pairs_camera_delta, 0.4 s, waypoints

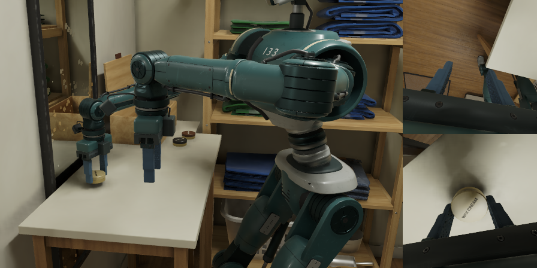R -321 126 1276, -2 95 30, 44 -27 86, 57. L -99 73 848, -2 95 31, 8 -31 95, 60. Base. Camera 542, 2 -95 -30

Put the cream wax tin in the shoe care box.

R: position x=+34 y=-130 z=+79 rotation rx=+0.7 ry=-3.8 rz=-1.5 grip=-5 | base forward=+0 left=+0 turn_left=+0.0
